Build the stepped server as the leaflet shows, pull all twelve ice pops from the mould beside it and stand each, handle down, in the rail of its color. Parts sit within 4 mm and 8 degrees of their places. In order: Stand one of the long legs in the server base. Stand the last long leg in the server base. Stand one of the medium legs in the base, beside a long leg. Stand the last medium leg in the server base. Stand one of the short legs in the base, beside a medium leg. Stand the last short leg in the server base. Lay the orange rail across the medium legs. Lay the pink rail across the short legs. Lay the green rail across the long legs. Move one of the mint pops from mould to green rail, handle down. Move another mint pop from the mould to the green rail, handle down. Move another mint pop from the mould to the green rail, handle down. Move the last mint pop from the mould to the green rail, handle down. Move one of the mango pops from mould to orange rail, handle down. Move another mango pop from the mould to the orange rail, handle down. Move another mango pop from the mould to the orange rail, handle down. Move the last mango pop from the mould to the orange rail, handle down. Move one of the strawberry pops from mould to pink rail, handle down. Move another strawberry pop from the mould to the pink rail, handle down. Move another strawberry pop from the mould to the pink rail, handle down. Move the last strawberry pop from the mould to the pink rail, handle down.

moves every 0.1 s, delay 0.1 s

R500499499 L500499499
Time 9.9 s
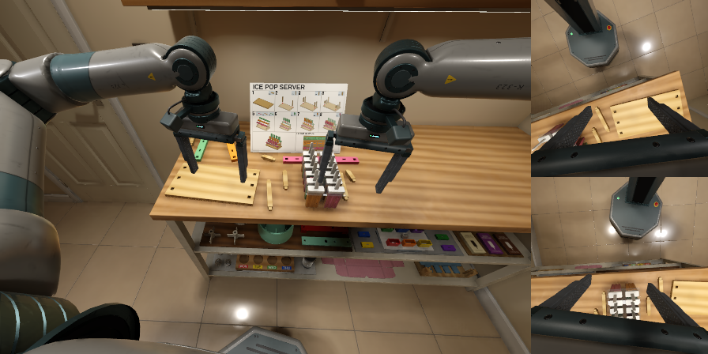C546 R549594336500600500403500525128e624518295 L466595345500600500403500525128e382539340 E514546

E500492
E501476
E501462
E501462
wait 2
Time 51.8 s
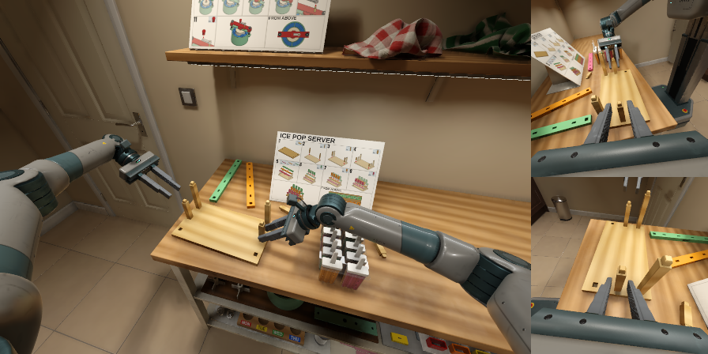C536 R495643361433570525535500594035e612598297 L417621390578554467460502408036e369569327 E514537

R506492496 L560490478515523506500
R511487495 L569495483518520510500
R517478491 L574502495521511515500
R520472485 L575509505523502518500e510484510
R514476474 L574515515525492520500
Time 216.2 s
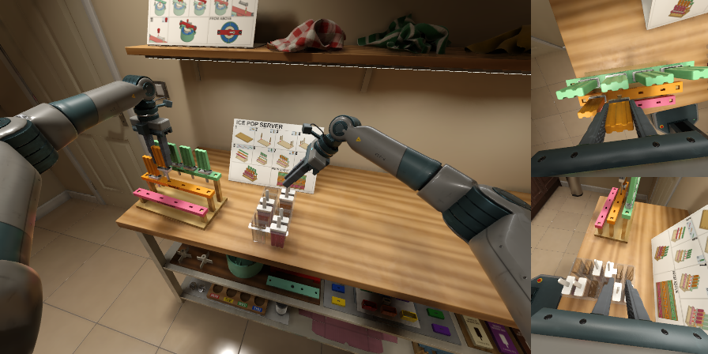C536 R516612393445582515527500596025e601570313 L400605414498600495593500464046e377545335 E514537

hold
hold
L500497498
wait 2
R500505498 L500501498
R499513498501500501500 L500504498
R499525498 L500507498
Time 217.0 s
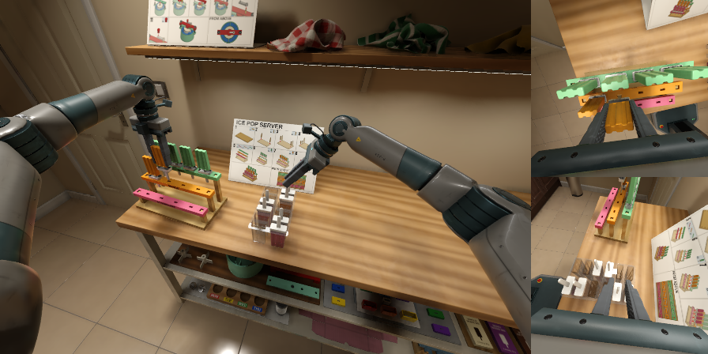C536 R516612393445582515527500596025e601570313 L400605414498600495593500464046e377545334 E514537

R500533499 L501507498
R501531499 L501505498
R501525499
R500513499
hold
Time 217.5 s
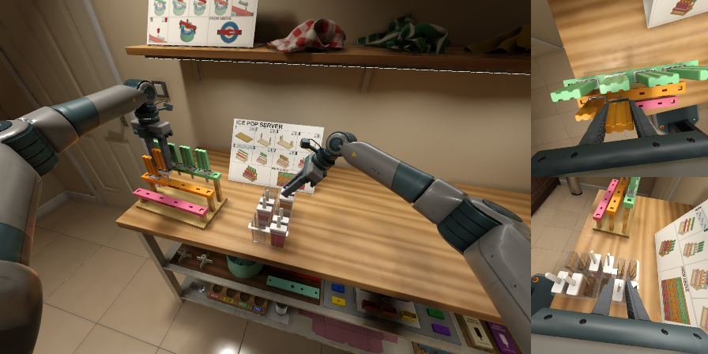C536 R515624393444582515527500596025e600577311 L400608414498600495593500464046e377546334 E514537

hold
R501499498
hold
R501499498500500500474 L501499499
L501505499
L501512498
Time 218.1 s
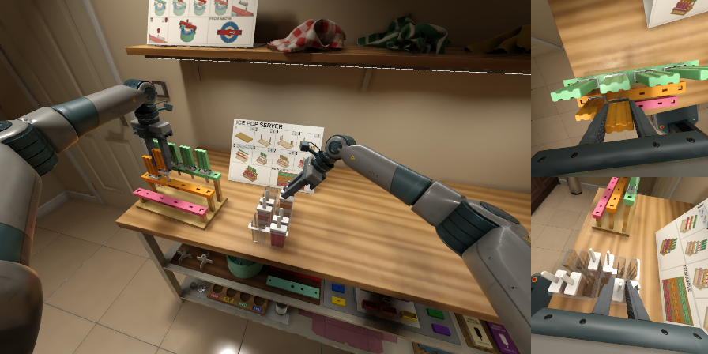C536 R515626393444582516527500596024e600578311 L400608414498600495593500464046e377546334 E514537

L501522498
L500527498
L500525498
L501518499
L501509498
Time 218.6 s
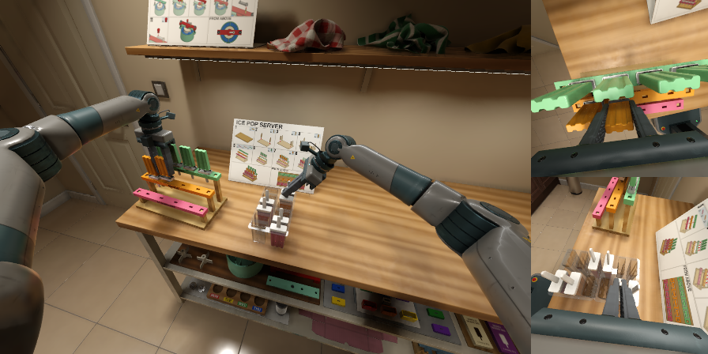C536 R515626393444582516527500596004e600578311 L400617414498600495593500464046e376550334 E514537

hold
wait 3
L501499499500500500514
R501499499500500499500 L501498499
hold
L501496498
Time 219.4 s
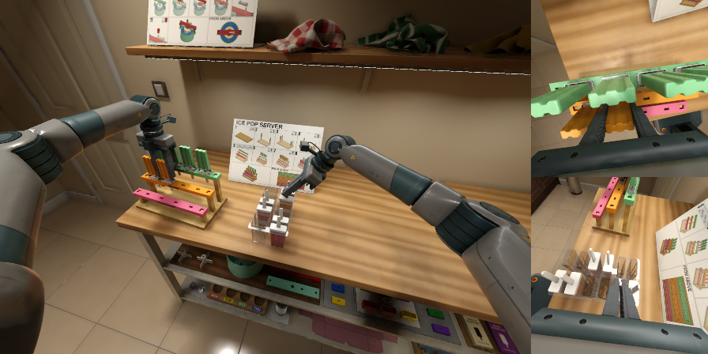C536 R515626393444582515527500596004e600578311 L400620414498600495593500464046e376551334 E514537

R501499498 L501490499
L501482499
L501464500
L502449500
L503443500
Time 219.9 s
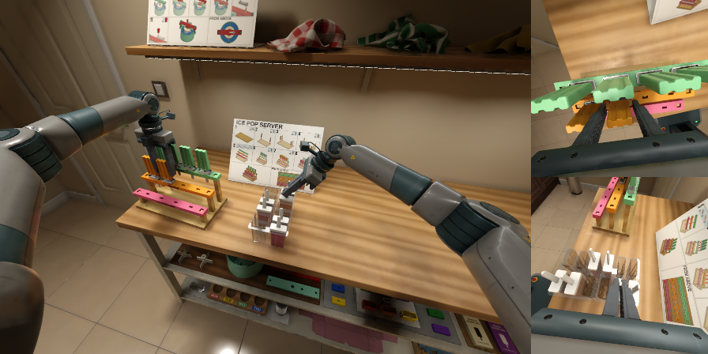C536 R515626393444582515526500596004e600578311 L400615414498600495593500464060e377549334 E514537

L506449499500501500500
L519464494502502499500
L535478489505503497500e496491496
L554493481508505495500
L567501477511506494460
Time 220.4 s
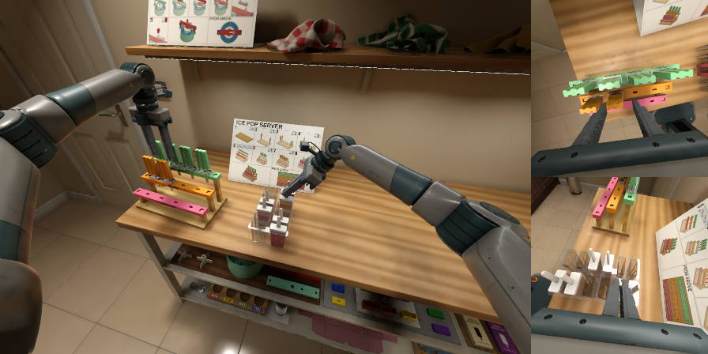C536 R515626393444582516527500596004e600578311 L405596413500600498593500462060e377542334 E514537

L575508473512507493460
L579510472512507492461
L579511472512507492500
L580511472512507492500e504508504
L580511472512507492500e508506507
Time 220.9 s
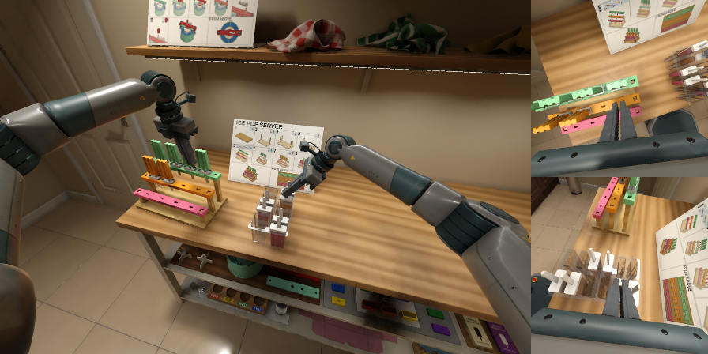C536 R515626393444582516527500596004e600578312 L435599403509599515589499454000e372545331 E514537

L580511472512507491500e512506510
L580511472512507491500
L580511471512507492500
L580510471512507492500
L580510472512507492500
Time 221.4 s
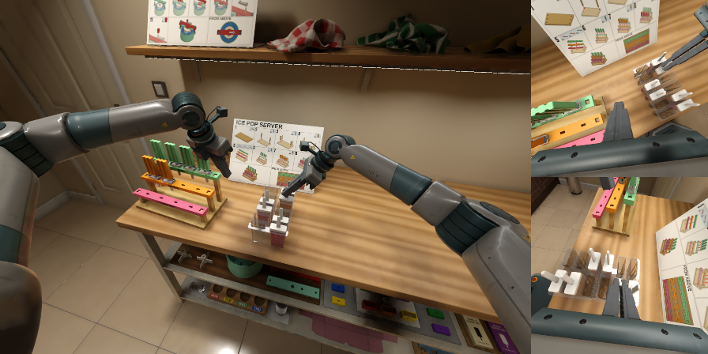C536 R515626393444582516527500596004e600578312 L468604392522593531583499445000e377547335 E514537

L576512475511507492500e536513523
L569515479510506493500
L553520490507505495500
L538526501505503497500
L526535513
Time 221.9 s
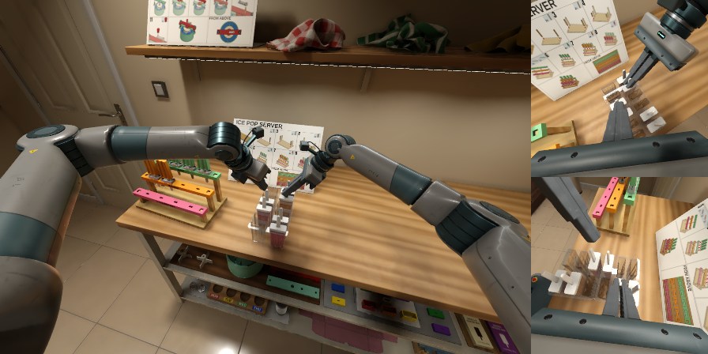C536 R515626393444582516527500596004e600578312 L499610382534584542578500437000e391553344 E514537

L521540519
L517536518
L512527513e516516505
L507519506e510509503
L502516501
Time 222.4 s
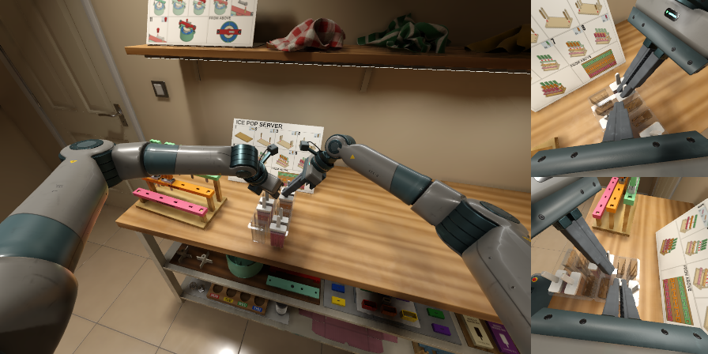C536 R515626393444582515527500596004e600578311 L508625388535583543577500436000e400562347 E514537

L500515498
R500498499 L499513497
R500495499 L499512497
R500491499
R500487499
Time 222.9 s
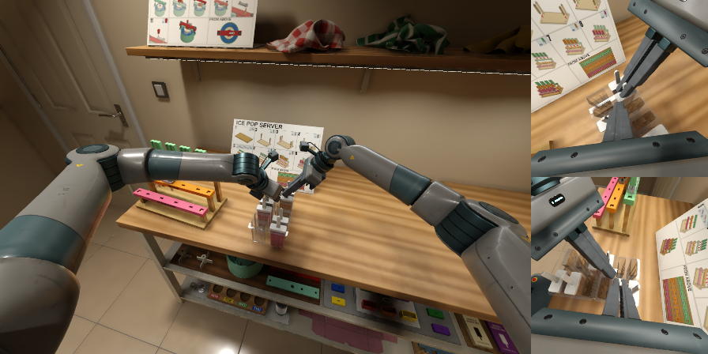C536 R515626394444582516527500596004e600578312 L509629390536582544577501436000e401565348 E514537

R500484499
R500483499
hold
hold
hold
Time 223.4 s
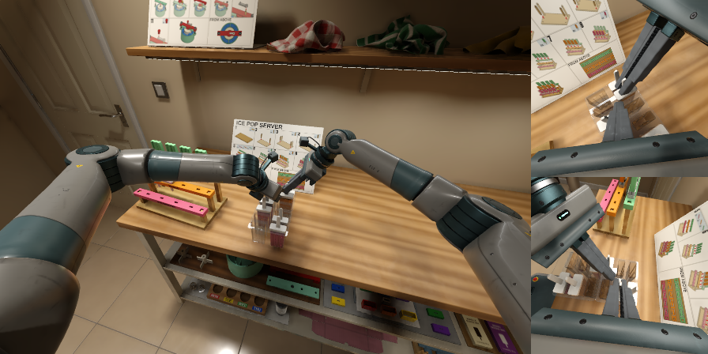C536 R515622394445582516527499596004e600576313 L509629390536582545577501436000e401565348 E514537

hold
hold
R501500500
R501500501
hold
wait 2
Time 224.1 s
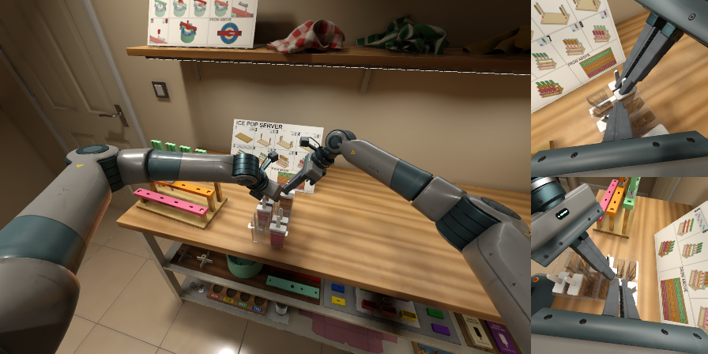C536 R515622394445582515527500596004e599576313 L509629390536582545577501436000e401565348 E514537

R500491500
R500481500 L500510498
R500461500 L500509498
R501447500
R501441500 L500508498
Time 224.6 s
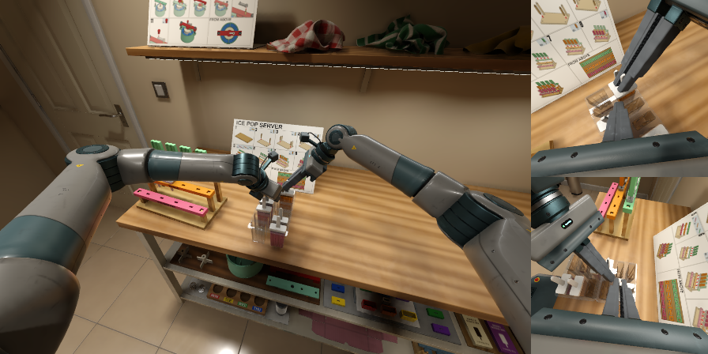C536 R515617394445582515526500596004e599573314 L509629390536582545577501436000e401565348 E514537

R501445499500500501500 L500507498
R500453499500500503500 L500502499
R500459499501500507500 L500497499
R499466500503499515500 L498488496
R498469500506498525500 L495477492
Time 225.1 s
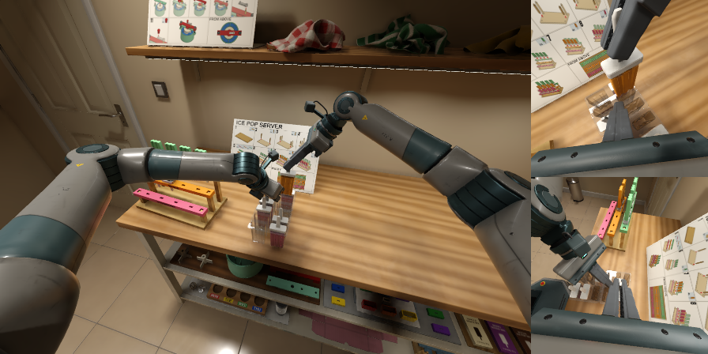C536 R515595394443580516527500596004e600561315 L509629389536582544577500436000e401565348 E514537

R498472499508497533500 L489463484
R499471498509497539500 L483453478e480474493
R501472499509497541500e506567480 L480451477497500497500e475473490
R501471499510497542500 L480453482494501494500e470475486
R502473500510497542500 L481461492488502487500
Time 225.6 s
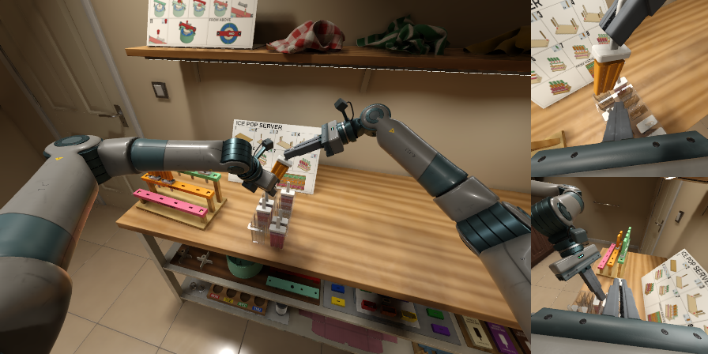C536 R514583394413545520523501597004e607579307 L503615383536583543577499436000e394557345 E514537

R503471500510497543500 L482463502482503481540
R505471499510497543500 L482465510477503475540
R507472498510497543500 L482464515475503471540
R508474498509497541500 L483462517474502470525
R509476498508498538500 L483461518474502469500
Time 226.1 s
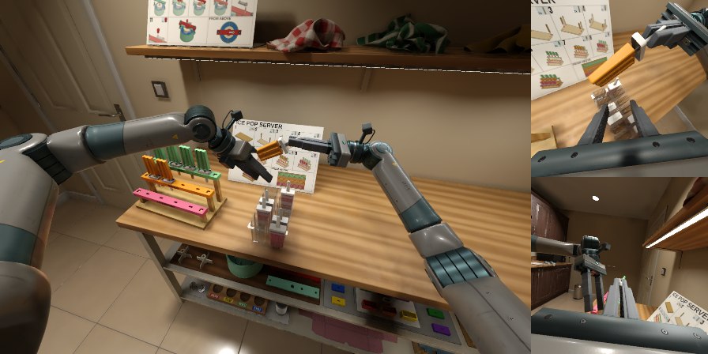C536 R516570394403483517518499598004e596605302 L495598384559578520570462439049e378555336 E514537

R507481497507498530500 L483460517474503469500
R506487497505499521500 L482460517474503469500
R504492497 L481458518474504469500
L481458518474504469500
L482458518474504470500
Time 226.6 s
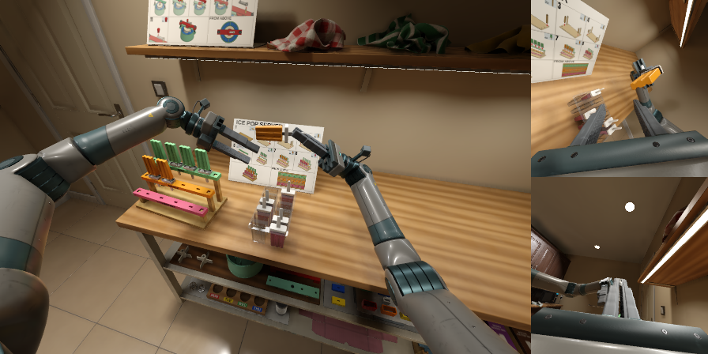C536 R519563394417445512516496599004e580615302 L487582393588546492540417462064e375565332 E514537

R501499498500500501500 L483461517475503471500
L488467513479502476500
L495474509484502481500
L506484502491501489500
L513492498
